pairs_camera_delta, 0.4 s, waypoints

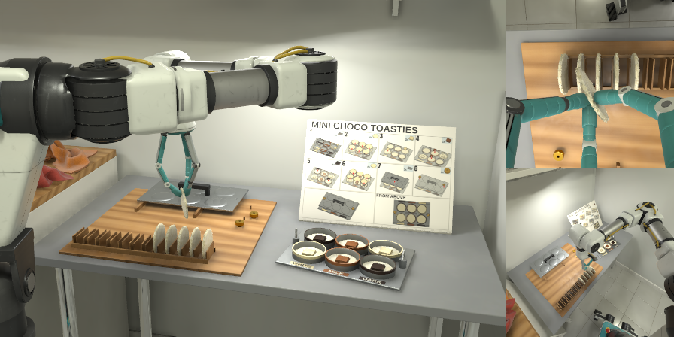R -164 54 1338, 7 97 25, -72 -13 68, 3, tips 0 -6 199, 10 5 199, -5 2 199. Base. Camera 1421, 1 -95 -32

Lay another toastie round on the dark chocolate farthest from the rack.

position x=+113 y=+11 z=-14 rotation rx=-9.3 ry=-32.1 rz=-15.5 grip=-3 thumb thumb_x=+0 thumb_y=+4 thumb_z=-1 index index_x=-7 index_y=-5 index_z=-3 middle middle_x=+5 middle_y=-3 middle_z=-2 | base forward=+0 left=+0 turn_left=+0.0
